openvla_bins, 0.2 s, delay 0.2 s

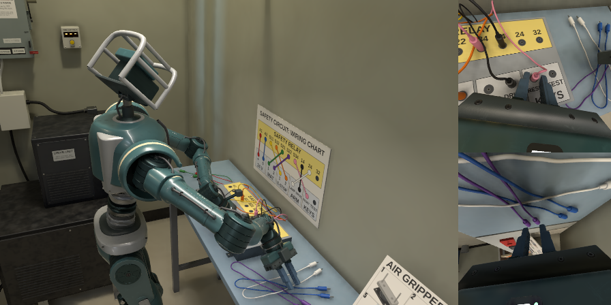R 205 421 1186, 46 88 -15, 76 -30 57, 21. L 57 296 1409, 64 70 31, -3 43 -90, 22. Base. Camera 1774, 3 -91 -42

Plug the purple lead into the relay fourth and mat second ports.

129 128 129 126 124 126 50 128 128 128 128 128 128 50 128 128 128
